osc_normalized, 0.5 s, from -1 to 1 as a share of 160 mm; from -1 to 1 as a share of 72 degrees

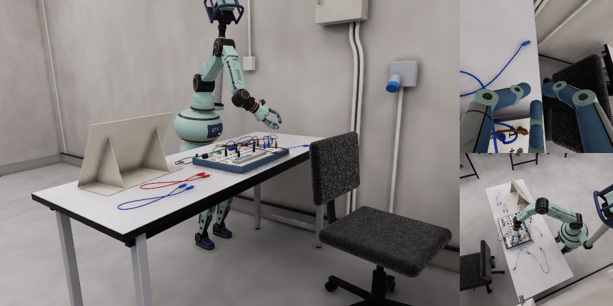R 578 -82 905, 46 66 -60, 88 -43 21, 19, tips 0 -17 147, 15 8 147, -15 9 147. Base. Camera 1503 -1619 1174, -62 75 -23, 78 63 -3

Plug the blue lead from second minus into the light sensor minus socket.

[0.051, 0.365, -0.042, 0.213, 0.272, -0.329, 0.74, 0.000, 0.000, 0.000, 0.000, 0.000, 0.000, 0.000, 0.000, 0.000, 0.000, 0.000, 0.000]
